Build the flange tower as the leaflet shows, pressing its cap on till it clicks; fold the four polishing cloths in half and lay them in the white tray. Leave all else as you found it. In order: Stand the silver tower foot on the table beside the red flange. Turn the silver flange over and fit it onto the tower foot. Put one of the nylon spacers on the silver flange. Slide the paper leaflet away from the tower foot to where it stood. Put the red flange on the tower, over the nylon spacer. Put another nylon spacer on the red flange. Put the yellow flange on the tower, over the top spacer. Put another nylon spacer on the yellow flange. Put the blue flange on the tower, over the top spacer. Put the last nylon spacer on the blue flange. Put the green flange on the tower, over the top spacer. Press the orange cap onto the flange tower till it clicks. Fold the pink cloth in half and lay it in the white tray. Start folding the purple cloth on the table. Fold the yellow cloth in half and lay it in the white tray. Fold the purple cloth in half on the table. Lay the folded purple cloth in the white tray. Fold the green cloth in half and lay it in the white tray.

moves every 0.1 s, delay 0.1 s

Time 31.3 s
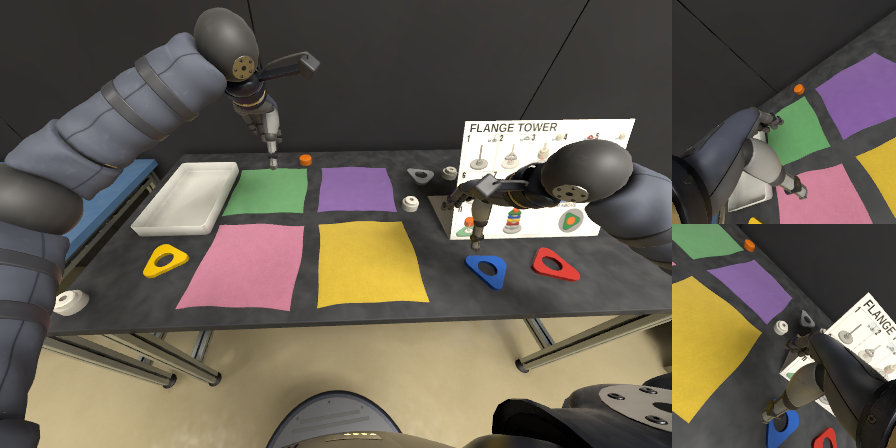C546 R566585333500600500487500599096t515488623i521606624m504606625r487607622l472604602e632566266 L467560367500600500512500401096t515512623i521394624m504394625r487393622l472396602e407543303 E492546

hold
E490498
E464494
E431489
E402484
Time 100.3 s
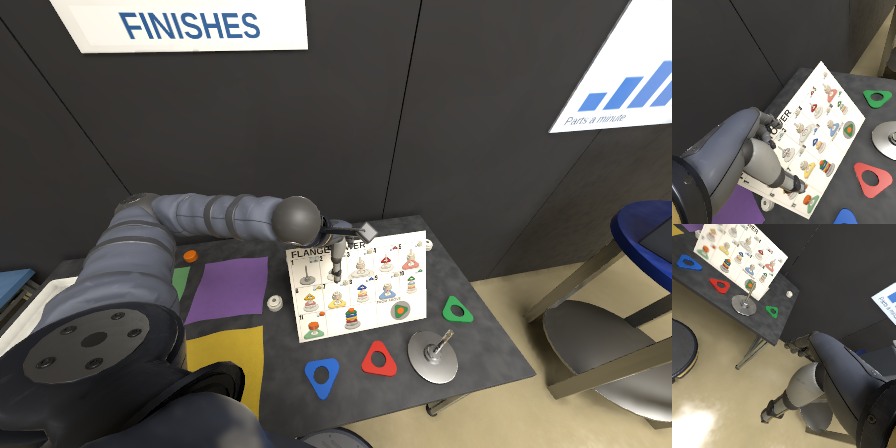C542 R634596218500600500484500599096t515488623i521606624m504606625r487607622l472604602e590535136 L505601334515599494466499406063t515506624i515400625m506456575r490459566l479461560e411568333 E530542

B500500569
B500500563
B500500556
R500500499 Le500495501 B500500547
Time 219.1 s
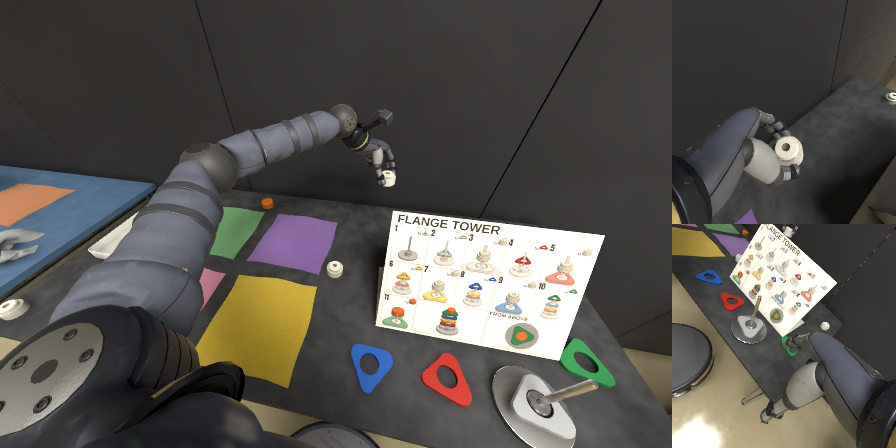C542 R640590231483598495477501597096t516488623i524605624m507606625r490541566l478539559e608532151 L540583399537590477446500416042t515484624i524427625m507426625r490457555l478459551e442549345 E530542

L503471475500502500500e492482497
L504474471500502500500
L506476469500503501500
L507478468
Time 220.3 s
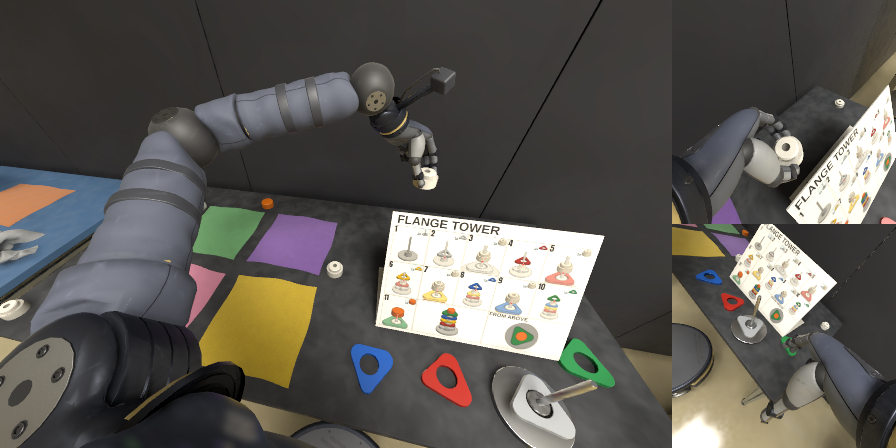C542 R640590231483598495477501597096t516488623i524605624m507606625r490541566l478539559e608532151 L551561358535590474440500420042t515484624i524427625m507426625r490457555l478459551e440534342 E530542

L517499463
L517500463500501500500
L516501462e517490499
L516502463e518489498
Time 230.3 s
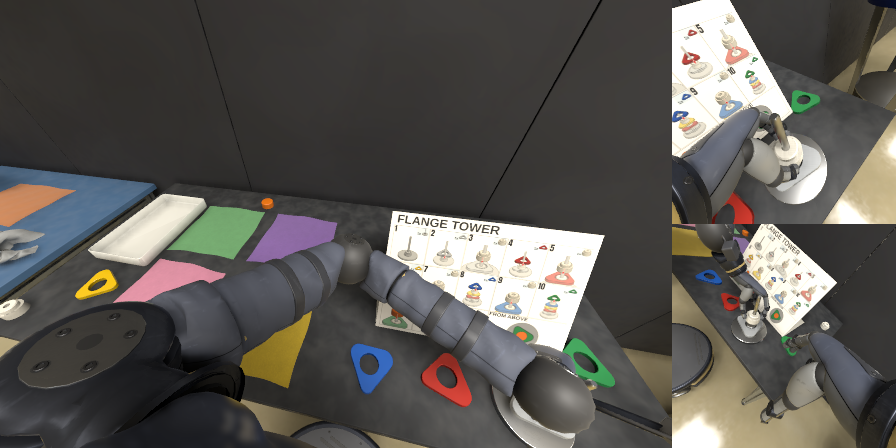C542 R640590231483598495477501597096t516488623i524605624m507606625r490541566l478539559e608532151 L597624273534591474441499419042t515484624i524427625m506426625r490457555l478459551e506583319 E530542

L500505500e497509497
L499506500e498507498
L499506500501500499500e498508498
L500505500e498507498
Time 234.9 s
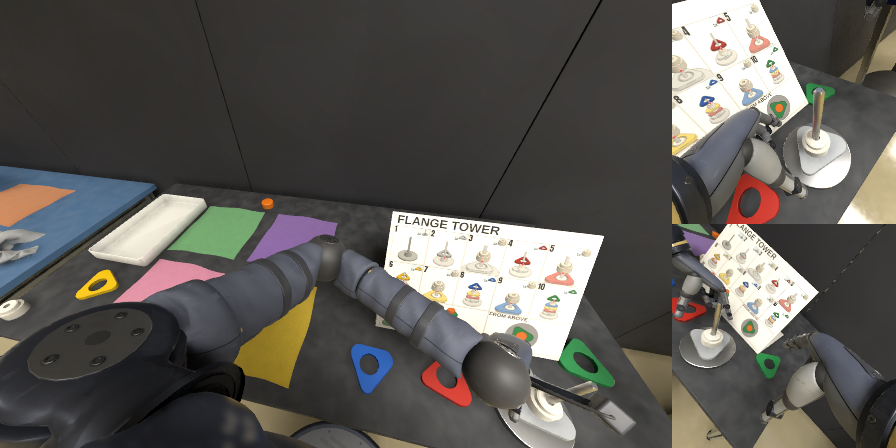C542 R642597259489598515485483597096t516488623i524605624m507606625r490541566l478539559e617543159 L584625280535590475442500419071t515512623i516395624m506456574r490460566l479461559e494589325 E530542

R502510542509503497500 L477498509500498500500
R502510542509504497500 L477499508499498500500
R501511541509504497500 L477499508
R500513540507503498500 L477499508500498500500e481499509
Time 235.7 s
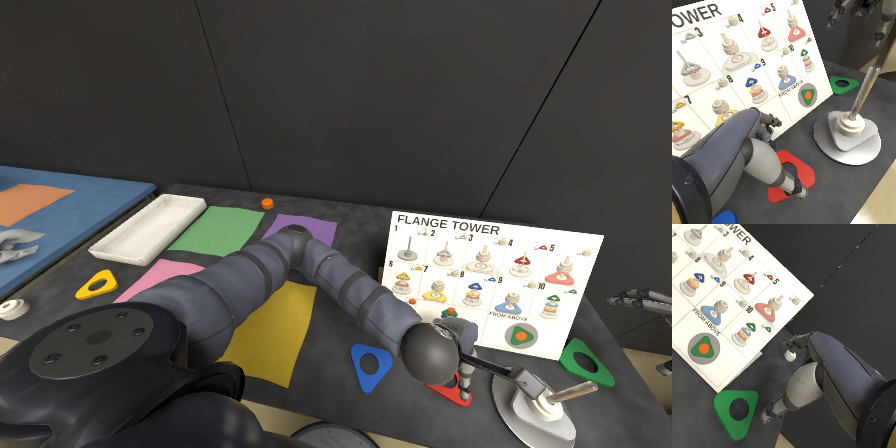C542 R643608296495594534490466593096t516488623i524605624m507606625r490541566l478539559e627566179 L564624287537590477447500415071t515512623i516395624m506456574r490460566l479461559e477590333 E530542

R497511520 L488499504500499500500
R499505510 L494499502
hold
hold
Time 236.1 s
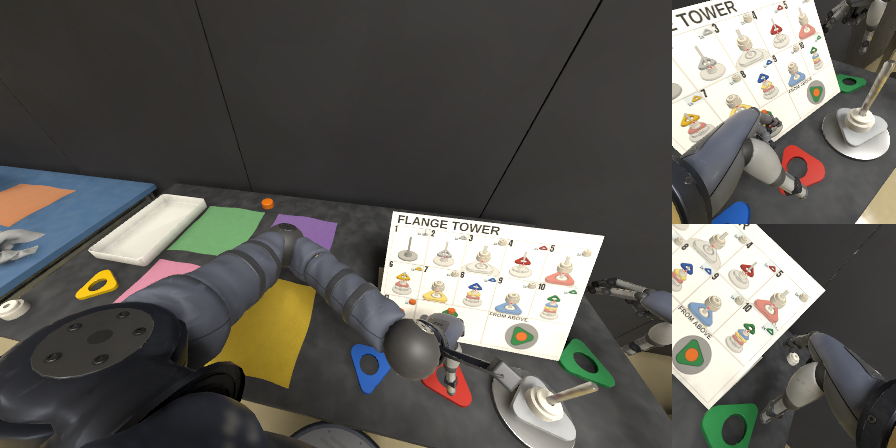C542 R642613303496594534490466594096t516488623i524605624m507606625r490541566l478539559e628573188 L560623289537590478448500415071t515512623i516395624m506456574r490460566l479461559e472590335 E530542

hold
R499500500
R498500500 L499500500
R496500500
R495500501
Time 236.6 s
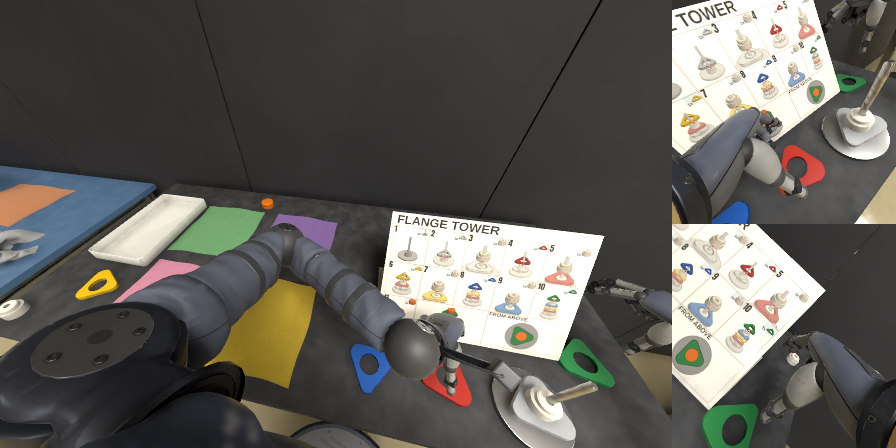C542 R642613303496594534490466593096t516488623i524605624m507606625r490541566l478539559e628573188 L560623289537590478448500415071t515512623i516395624m506456574r490460566l479461559e472590335 E530542

R494500501
R493500501
R494500501
R495500501
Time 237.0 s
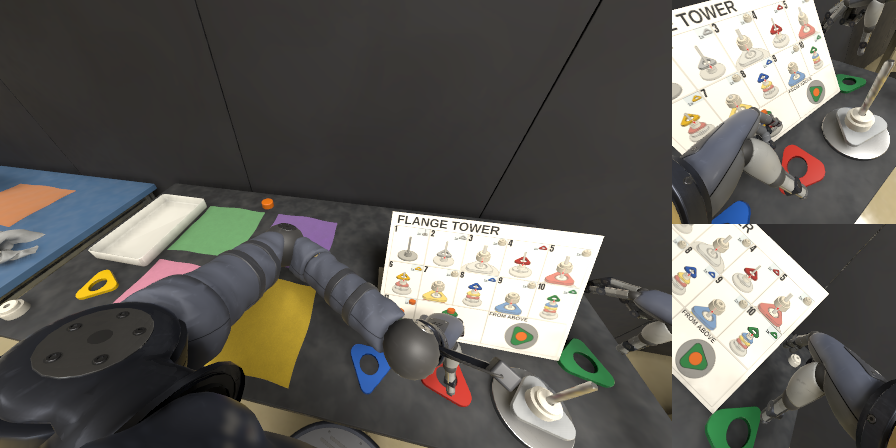C542 R639613304496594534490466593096t516488623i524605624m507606625r490541566l478539559e628572188 L560623289537590478448500415071t515512623i516395624m506456574r490460566l479461559e472590335 E530542

R494499501
R494500501
R493500502i500501500
R493500502500500499500
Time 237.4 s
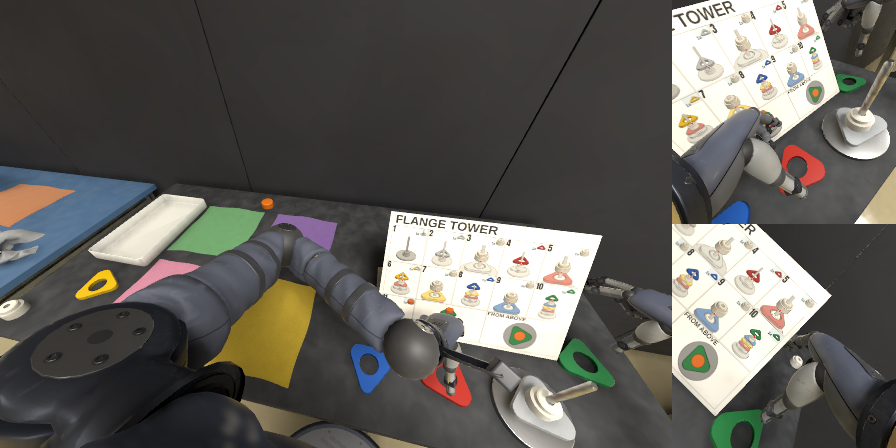C542 R637613304496594534491466593096t516488623i523605624m507606625r490541566l478539559e628572188 L560624289537590478448500415071t515512623i516395624m506456574r490460566l479461559e471590335 E530542

R493499501
R494499501i501500500 L500500500
R494500501
R494500501
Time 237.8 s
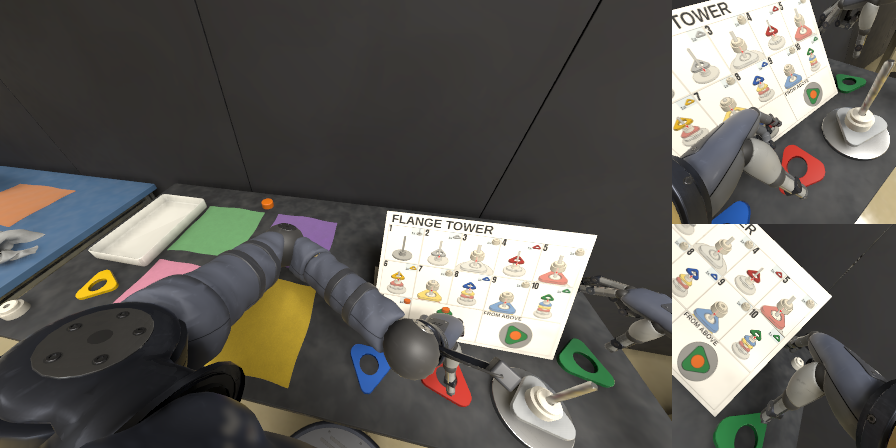C542 R635613305497594534491466593096t516488623i523606624m507606625r490541566l478539559e628572188 L560624289537590478448500415071t515512623i516395624m506456574r490460566l479461559e472590335 E530542

R493500501i502500500
R493500501
R494500502
R494500502
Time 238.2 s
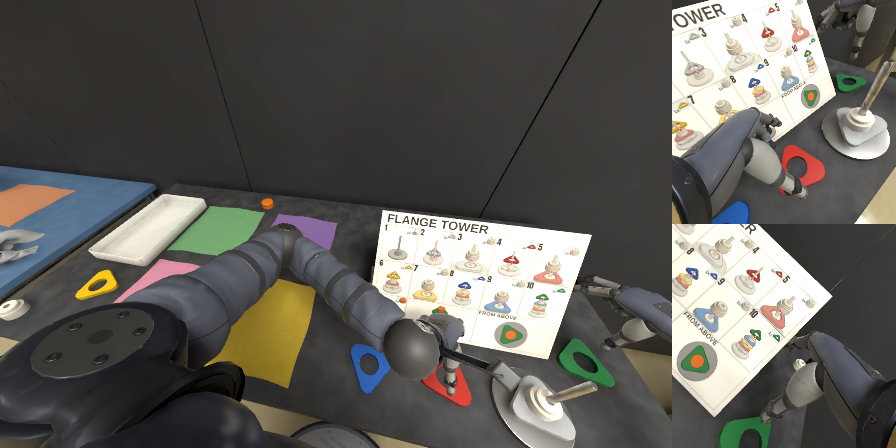C542 R632613305497594534490466593096t516488623i523605625m507606625r490541566l478539559e628572188 L560624289537590478448500415071t515512623i516395624m506456574r490460566l479461559e472590335 E530542

R494500501
R493499501i502502499
R494499501i501503499
R494500501
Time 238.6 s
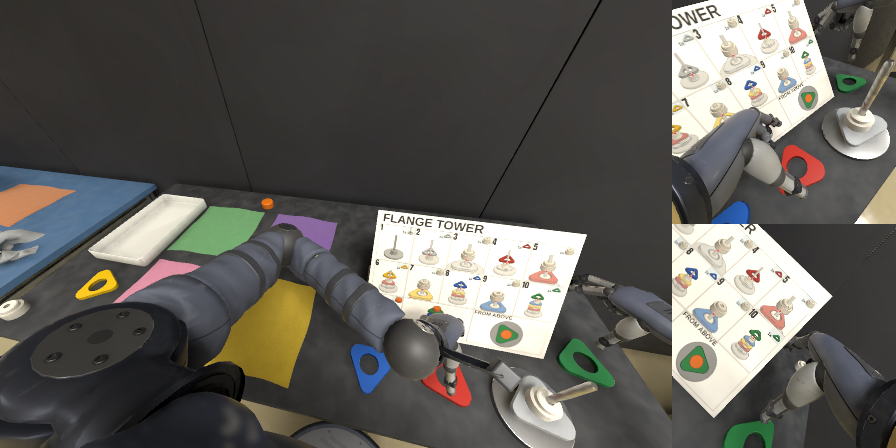C542 R630613306497594534490466593096t516488623i524604625m507606625r490541566l478539559e628572188 L560624289537590478448500415071t515512623i516395624m506456574r490460566l479461559e472590335 E530542

R494500501
R494500502i501503499
R494499502
R494499501
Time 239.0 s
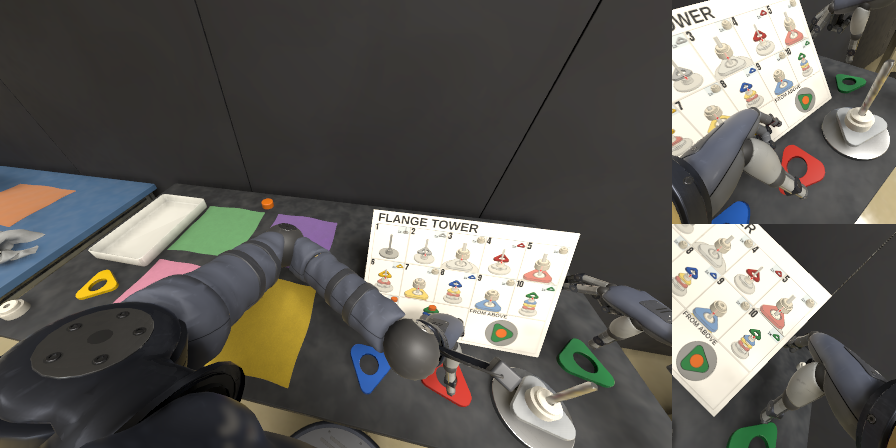C542 R627613306497594534490466593096t516488623i524606624m507606625r490541566l478539559e628573188 L560624289537590478448500415071t515512623i516395624m506456574r490460566l479461559e472590335 E530542

R494499501
R493500501i500501500
R493500501
R494500501
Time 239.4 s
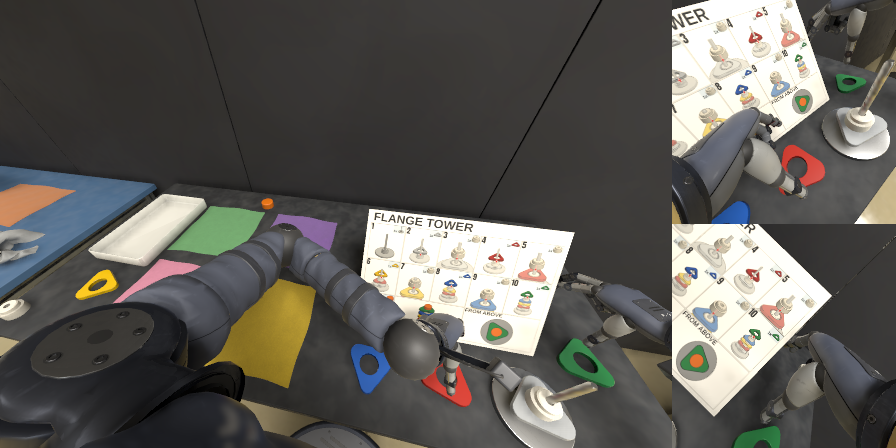C542 R625613307497594534490466593096t516488623i524607624m507606625r490541566l478539559e628573189 L560624289537590478448500415071t515512623i516395624m506456574r490460566l479461559e472590335 E530542

R496499501i500501500
Ri501500500
Ri500499500
hold
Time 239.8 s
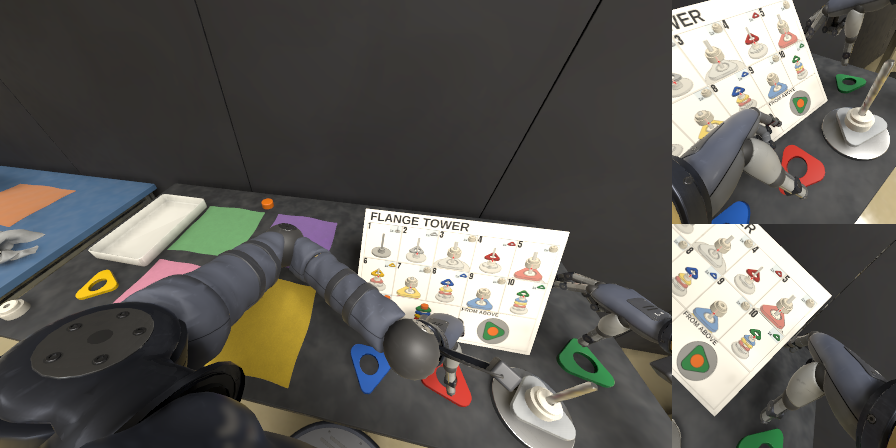C542 R623613307497594534490466594096t516488623i524607624m507606625r490541566l478539559e628573189 L560624289537590478448500415071t515512623i516395624m506456574r490460566l479461559e472590335 E530542

hold
R506499497 L500501500
R514497493 L500503500
R521494487i500504499 L500505499
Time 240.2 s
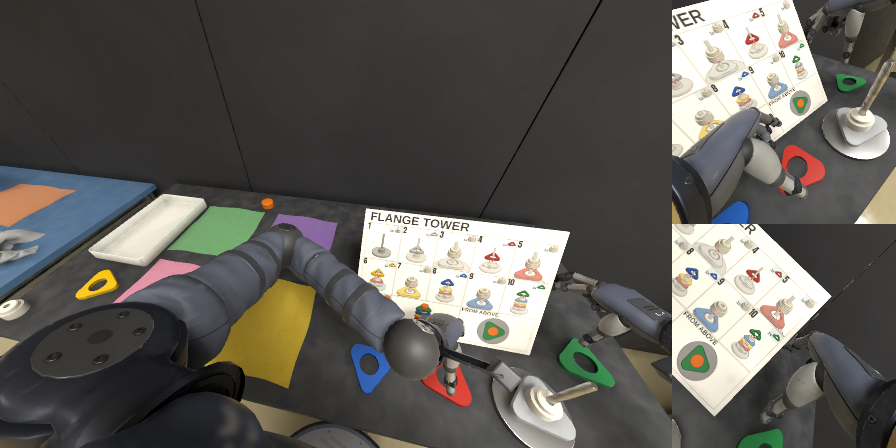C542 R624612307497594534490466593096t516488623i523602625m507606625r490541566l478539559e629573189 L560624289537590478448500415071t515512623i516395624m506456574r490460566l479461559e472590335 E530542

R525492480499500500500 L500506499
R521490472497499501500 L500507499
R514488466495498502500 L500508499
R507487463494497502500 L500508499
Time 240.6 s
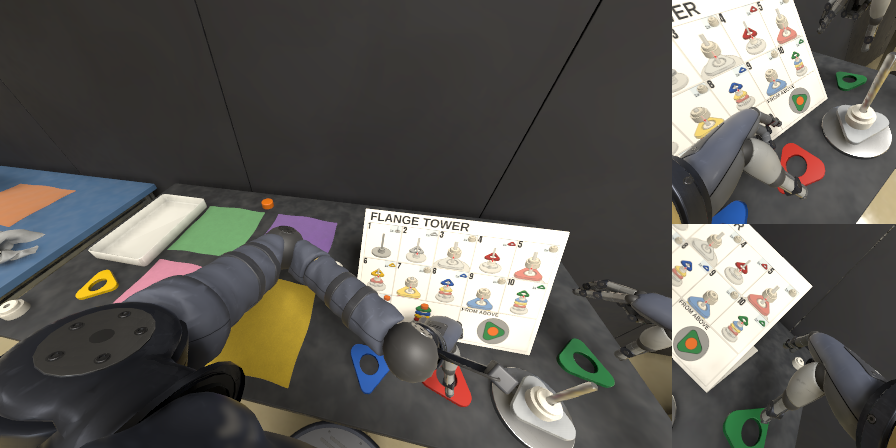C542 R633609298496595532490468594096t516488623i524606624m507606625r490541566l478539559e628568182 L560626289537590477448500415071t515512623i516395624m506456574r490460566l479461559e471591334 E530542

R504488461493497502500 L500508499
R504488460493497502500 L500507499e501502499
R504488460493497502500 L500507499e501501500
R504488460493497502500 L501507499e500502499
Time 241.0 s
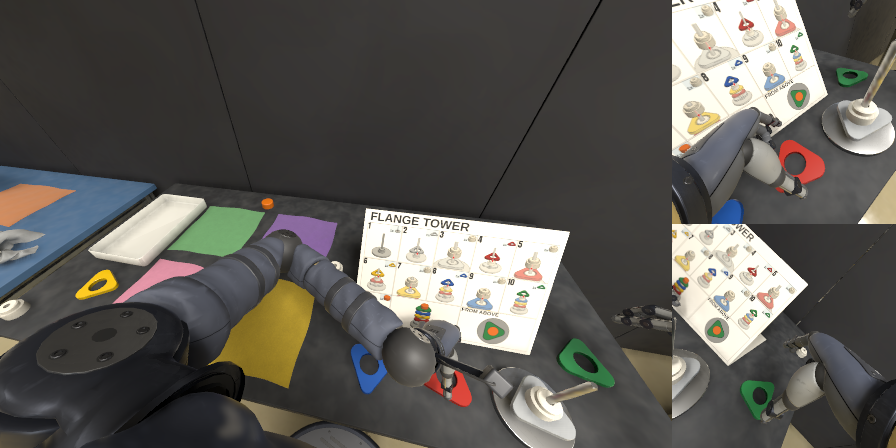C542 R636604281492597523487476596096t516488623i524606624m507606625r490541566l478539559e625558171 L560630288537590477448500415071t515512623i516395624m506456574r490460566l479461559e471593334 E530542

R504488460493497502500 L501508499e499504498
R504488460493497502500 L500508499e499504498
R504488460493497502500 L500508499500499499500e499504498
R504488460493497502500e486484482 L500507499
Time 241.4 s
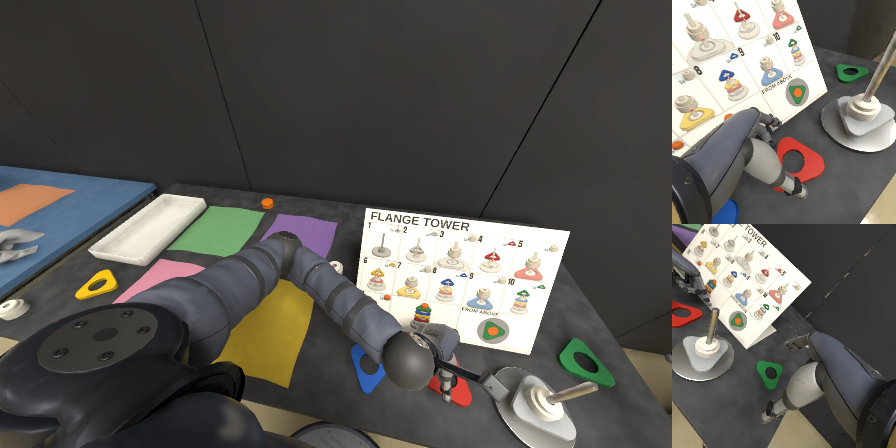C542 R637598263489599513483485597096t516488623i524606624m507606625r490541566l478539559e619546161 L560633288537590477448500415071t515512623i516395624m506456574r490460566l479461559e471594333 E530542

R504488461493497503500 L500507499
R504488461493497503500 L500508499
R504488460493497502500 L500508499
R503490466494497501500 L500507499
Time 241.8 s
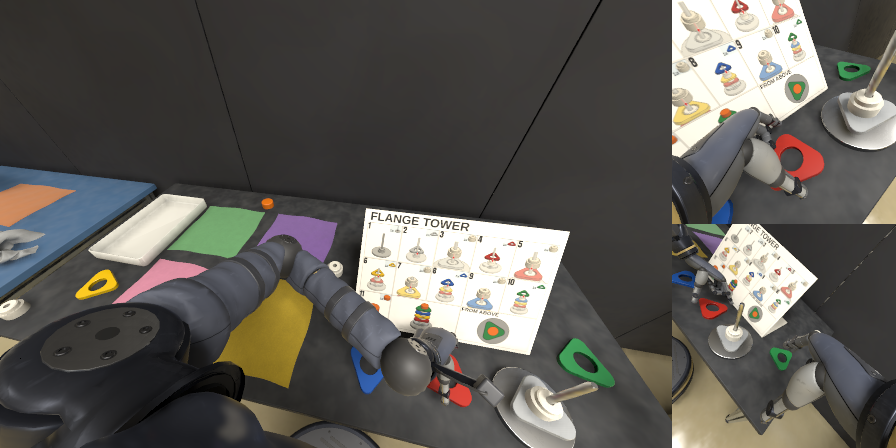C542 R638593245485599503479494598096t516488623i524606624m507606625r490541566l478539559e613539154 L560637287538590478449501414071t515512623i516395624m506456574r490460566l479461559e470596332 E530542

R502493476496498501500 L500504499
R502496488497499501500 L500502500
R501499496
hold
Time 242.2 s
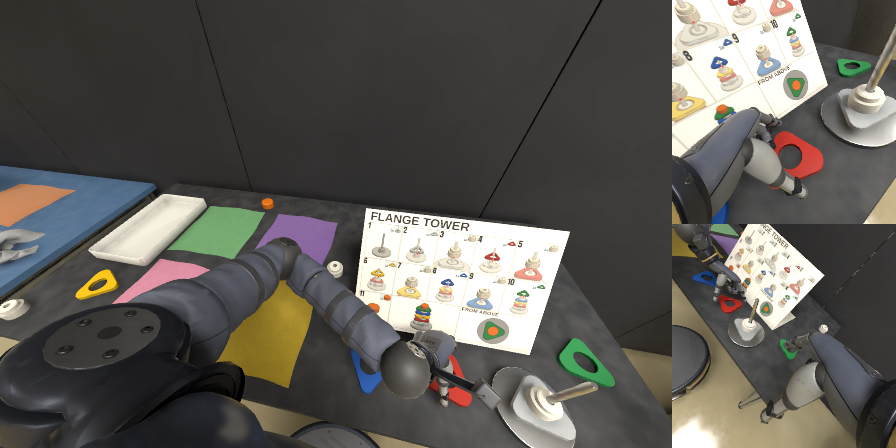C542 R639590234484599496476500597096t516488623i524606624m507606625r490541566l478539559e609536151 L561638287538590478449501414071t515512623i516395624m506456574r490460566l479461559e470597331 E530542

hold
hold
L500501500
L500504500
L500506500
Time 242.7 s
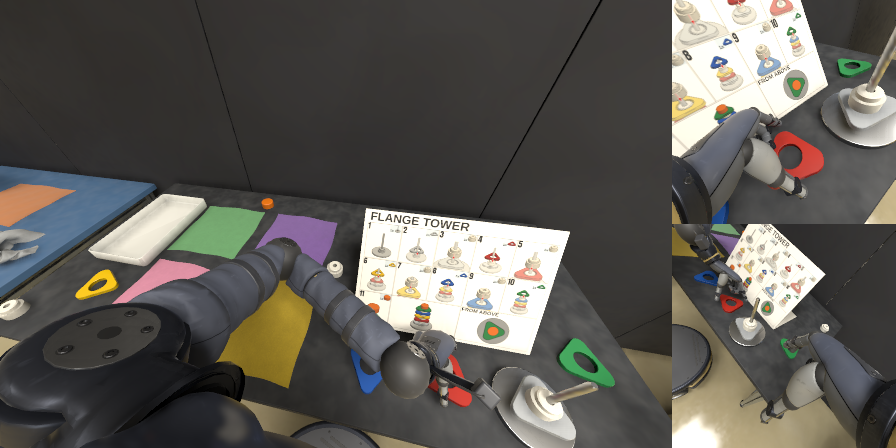C542 R639590234484599496476500597096t516488623i524606624m507606625r490541566l478539559e609536151 L561639287538590478449501414071t515512623i516395624m506456574r490460566l479461559e470597331 E530542

L500505501
L500504501
L500504500
L500503500
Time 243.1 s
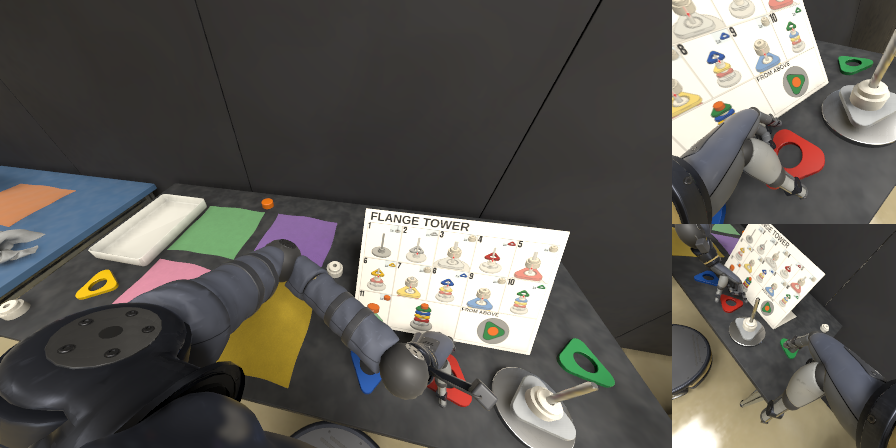C542 R639590234484599495476500597096t516488623i524606624m507606625r490541566l478539559e609536151 L561641287538590478449501414071t515512623i516395624m506456574r490460566l479461559e469598331 E530542

hold
hold
hold
R500499500 L499502500
L499503500
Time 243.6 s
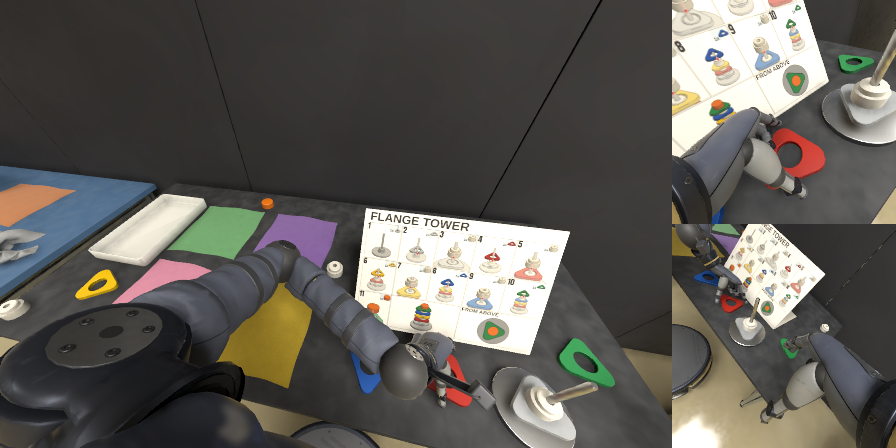C542 R639590234484599495476500597096t516488623i524606624m507606625r490541566l478539559e609536151 L561642287538590478449501414071t515512623i516395624m506456574r490460566l479461559e469599331 E530542

L500504500
L500504500
L500505499
hold
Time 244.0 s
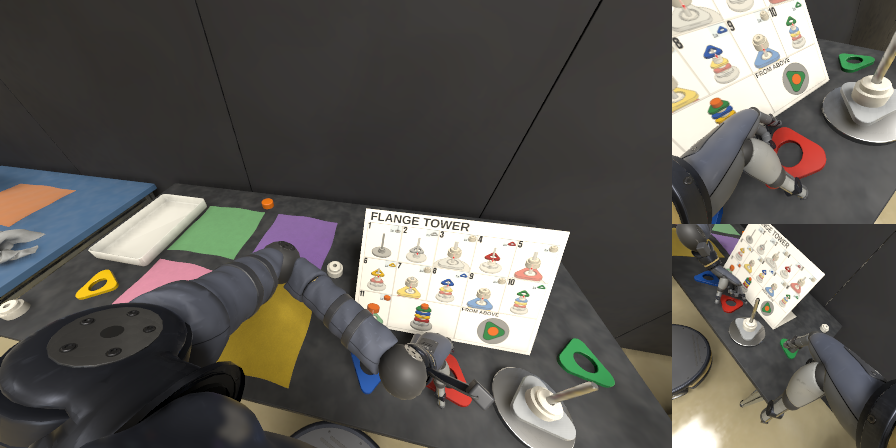C542 R639590234484599496476500597096t516488623i524606624m507606625r490541566l478539559e609536151 L561643287538590478449500414072t516513623i516395624m506456574r490460566l479461559e469599330 E530542

Lt499499500
Li499499499
Lt498499500
L500504499t498496501i499500500
Lt499488502i499505501
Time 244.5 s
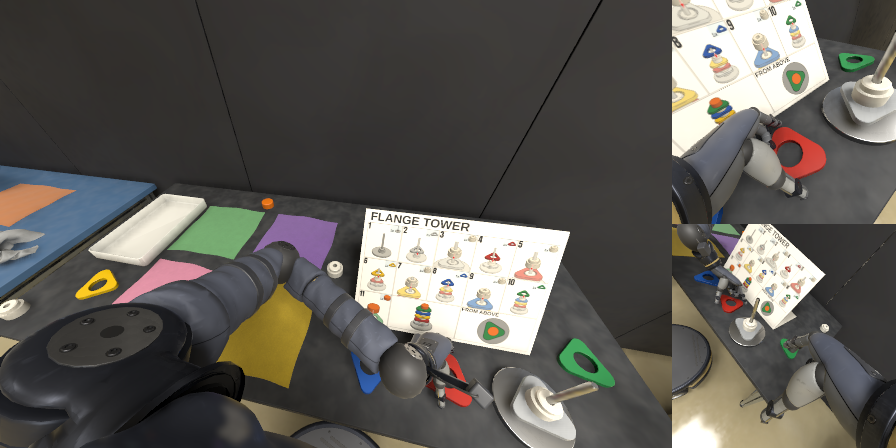C542 R639590234484599496476500597096t516488623i524606624m507606625r490541566l478539559e609536151 L561643287538590477448500414072t516513623i516396624m506456574r490460566l479461559e469599330 E530542

hold
Li499504501
L500504500i499510501
Lt499490501i500509501
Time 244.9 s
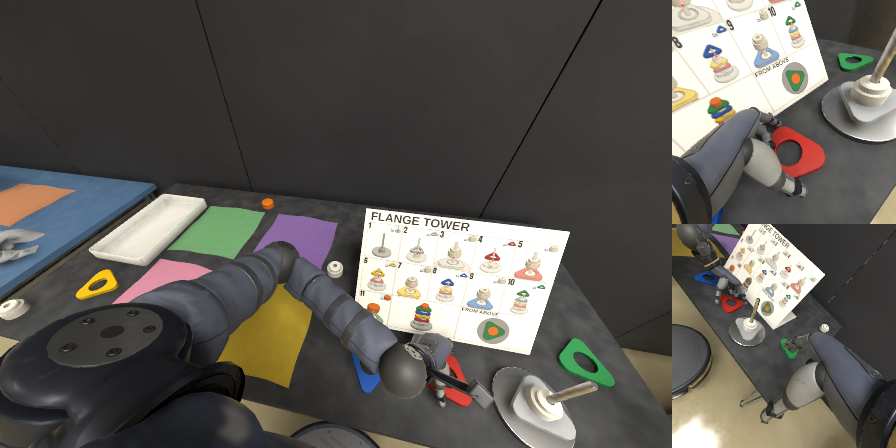C542 R640590234484599496476500597096t516488623i524606624m507606625r490541566l478539559e610536151 L561643287538590477448500414069t516510623i515396624m506456574r490460566l479461559e469599331 E530542

Li500509501
Li500510501
Lt498492500i500505501
L501504501
hold
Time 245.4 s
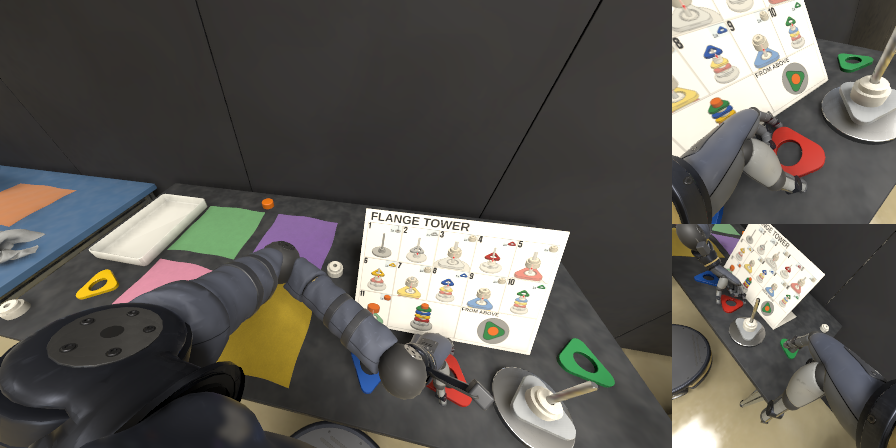C542 R640590234484599496476500597096t516488623i524606624m507606625r490541566l478539559e610536151 L561643287538590477448500414061t518504624i516400624m506456574r490460566l479461559e469599331 E530542

Lt497492500
Lt497492501
L501505501
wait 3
Lt497496501i499505501
Lt498485501i500516502m500500498r500500499l500500499
Lt499473501i501527502m500500497r500500497l500500498
L500505500t499464499i501535500m500500497l501500497
Lm500500497r500500497
Lm500500497r500500497l501499497
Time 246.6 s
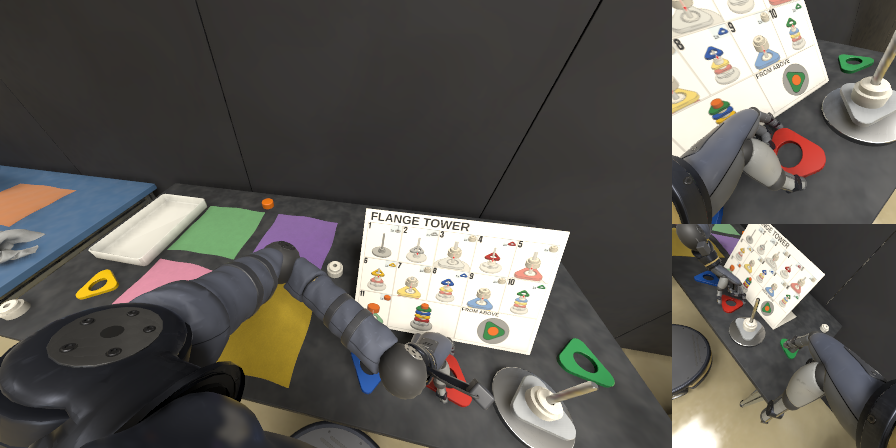C542 R639590234484599496476500597096t516488623i524606624m507606625r490541566l478539559e609536151 L561642288539589478449501414058t518503624i516404625m506456572r490460564l479461557e469599330 E530542

Lm500500497r500500497
Li502533499m500500497r500500497l500500498
Lm500500497r500500497l500500498
hold
Lm501500497r500499498l500499498
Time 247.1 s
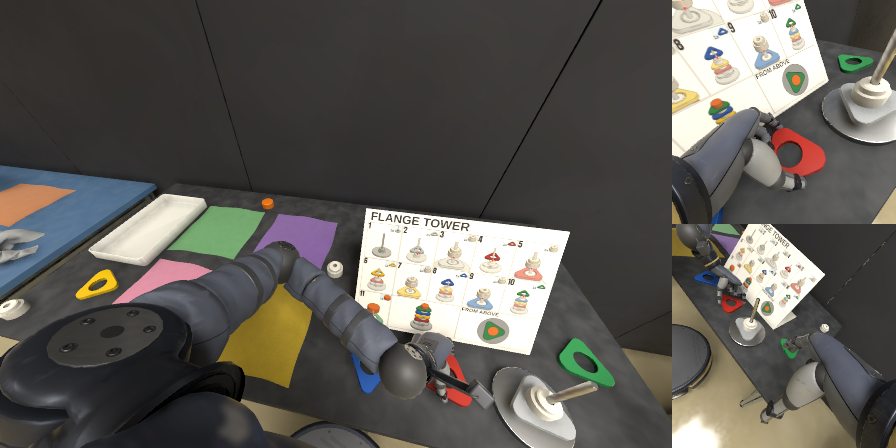C542 R639590234484599496476500597096t516488623i524606624m507606625r490541566l478539559e609536151 L561642287539589477448501414058t518503624i515404625m506456567r491460559l479460553e469599330 E530542

L500504499
L500502499
L500499500m500499498r499499499l500499499
L500495500
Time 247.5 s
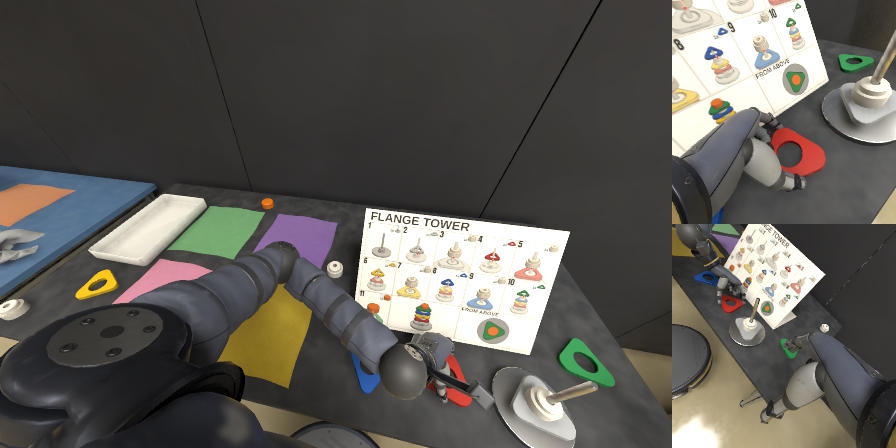C542 R639590234484599496476500597096t516488623i524606624m507606625r490541566l478539559e609536151 L561642287538590478449500414057t518502624i516404625m507456564r491459558l479460552e469599330 E530542

L500490499
L500486499r500499499l500499499
L501485499t503466498
L501484499
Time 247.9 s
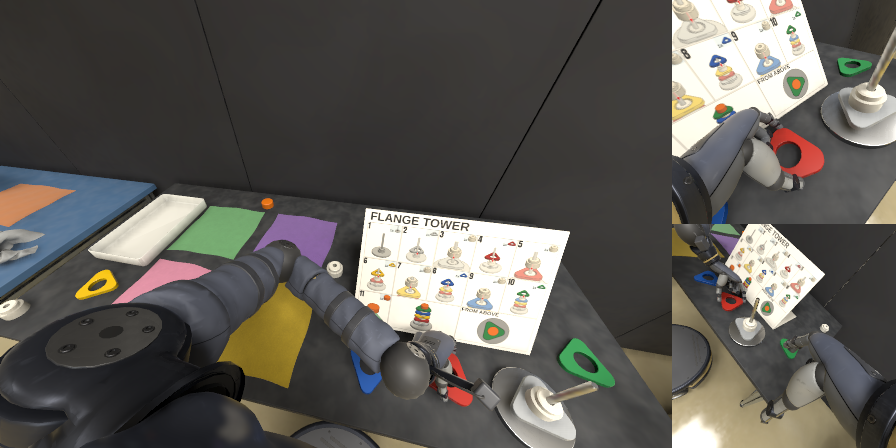C542 R639590234484599495476500597096t516488623i524606624m507606625r490541566l478539559e609536151 L561638287538590478449501414058t515502624i515404625m507455563r490458557l478458551e469598331 E530542

L501485499e505492504
L500489500
L499494500
Lt503466499i501533499r500499499
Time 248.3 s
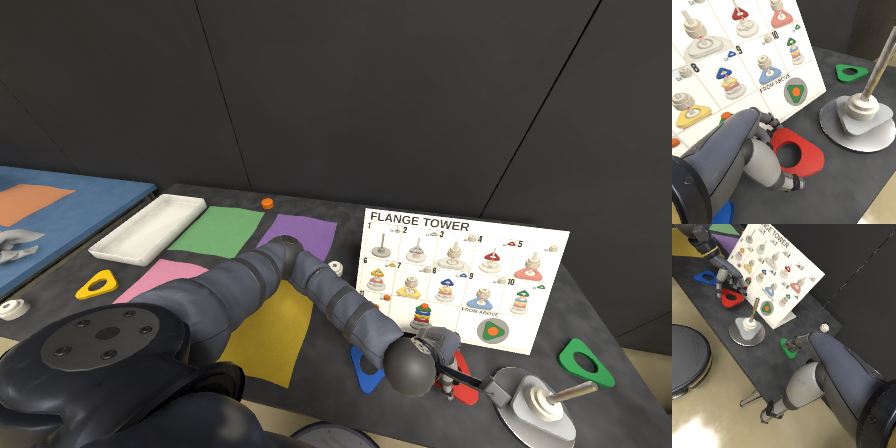C542 R639590234483599496476500597096t516488623i524606624m507606625r490541566l478539559e609536151 L561634287538590478449501414057t515502624i515404625m507455563r490458556l478458551e471596332 E530542

L500498500
hold
hold
hold
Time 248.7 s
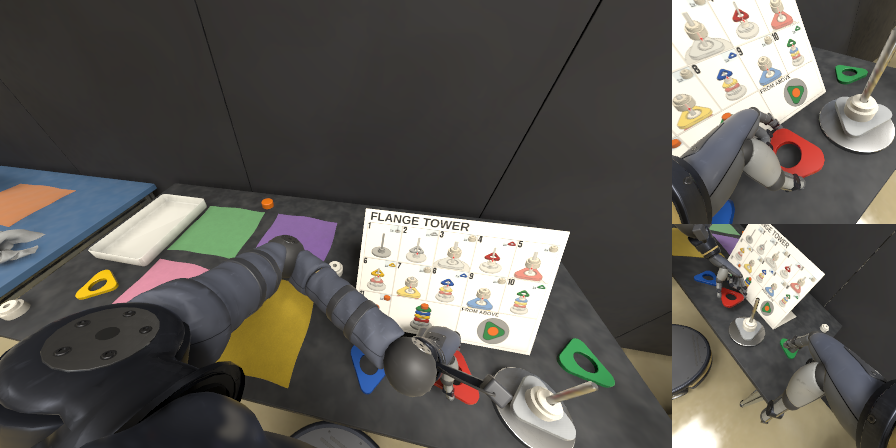C542 R639590234483599495476500597096t516488623i524606624m507606625r490541566l478539559e609536151 L561633287538590478449501414058t516502624i514404625m507455563r490457555l478458550e471596332 E530542

L502492499
L505484498500499499500
L507476497
L509471497499498499500e517489501
